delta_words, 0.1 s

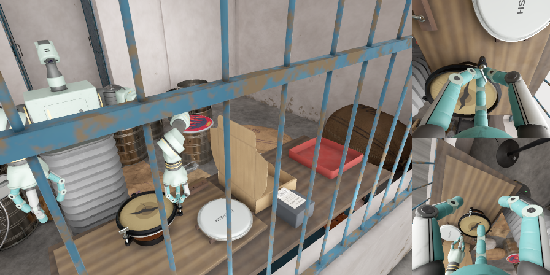R -465 456 519, 0 100 0, -48 0 88, 74, tips 0 -45 146, 39 22 147, -39 22 147. L -148 661 764, 0 100 0, 89 0 -45, 0, tips 0 12 146, 5 -3 146, -5 -5 146. Base. Camera 822, -3 46 89, 100 6 0

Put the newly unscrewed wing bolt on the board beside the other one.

R right 0 tipaway 0 open 1t500500500i500501500m500501500 L up 2 tipaway 0 open 19t500479488i476514480m523515480 B500500500
